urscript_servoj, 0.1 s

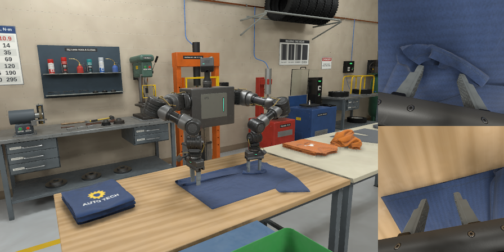R joints 97 48 -120 99 -65 1 50, 506 -382 84, 0 0 -100, -100 0 0, 48. L joints 86 11 -116 106 -66 -11 -12, 429 92 25, 0 0 -100, -26 -97 0, 63. Torso joints 766. Base. Camera 1617 -1022 621, -86 47 -19, 49 87 -3
servoj([1.6895, 0.8303, -2.0925, 1.7241, -1.1307, 0.0133, 0.8768]) # right
rq_move(144) # right
servoj([1.4958, 0.1860, -2.0162, 1.8415, -1.1453, -0.1864, -0.2023]) # left
rq_move(108) # left
set_torso([0.766])
set_base([0.000, 0.000, 0.0000])

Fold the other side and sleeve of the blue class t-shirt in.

servoj([1.4995, 0.1796, -2.0128, 1.7878, -1.1406, -0.1608, -0.2447]) # left
set_base([0.000, 0.000, 0.0001])
